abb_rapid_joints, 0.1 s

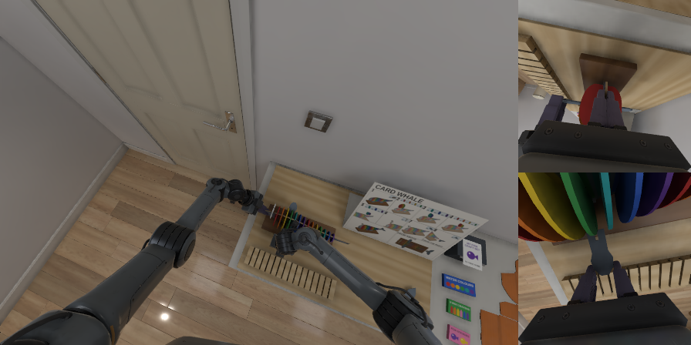R joints 14 21 -61 82 -49 -60 -59, 282 -78 98, 0 0 -100, -25 -97 -1, 32. L joints 28 -1 -11 27 -60 -38 -47, 421 6 112, -16 -62 -77, 97 -25 0, 4. Torso joints 772. Base. Camera 218 8 1041, 39 5 -92, 13 -99 0
T_ROB_R: MoveAbsJ [13.7,21.1,-60.6,81.8,-49.5,-60.3,-59.4], vmax, fine, tool0;
T_ROB_R: g_MoveTo 32.0;
T_ROB_L: MoveAbsJ [27.7,-1.5,-11.3,27.0,-60.5,-37.9,-47.5], vmax, fine, tool0;
T_ROB_L: g_MoveTo 3.9;
Set_torso [772.4];
Set_base [0.0,0.0,0.0];

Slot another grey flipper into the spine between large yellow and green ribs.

T_ROB_R: MoveAbsJ [14.4,21.0,-60.1,80.9,-50.1,-59.8,-59.7], vmax, fine, tool0;
T_ROB_R: g_MoveTo 0.8;
T_ROB_L: MoveAbsJ [28.0,-1.6,-11.3,26.4,-60.5,-38.0,-47.7], vmax, fine, tool0;
T_ROB_L: g_MoveTo 0.0;
Set_base [0.0,0.1,0.0];
